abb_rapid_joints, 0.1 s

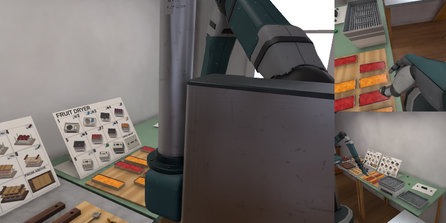R joints -41 46 114 -6 91, 451 379 147, -12 69 -72, 71 -44 -55, 30, tips 15 15 124, 15 78 125, 6 44 73. Torso joints 832. Base. Camera -400 0 548, 85 46 -26, 49 -87 2
MoveAbsJ [-40.5,46.3,113.6,-5.7,90.8], vmax, fine, tool0;
g_MoveTo 30.4;
Set_thumb [14.9,15.4,124.4];
Set_index [15.4,78.0,125.4];
Set_middle [5.9,43.7,73.2];
Set_torso [831.9];
Set_base [0.0,0.0,0.0];

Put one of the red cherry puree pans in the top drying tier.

MoveAbsJ [-40.5,53.9,107.8,-14.3,79.3], vmax, fine, tool0;
g_MoveTo 34.6;
Set_thumb [15.0,12.7,124.4];
Set_index [15.4,81.2,125.4];
Set_middle [5.9,43.7,74.9];
Set_base [-0.1,0.0,0.0];
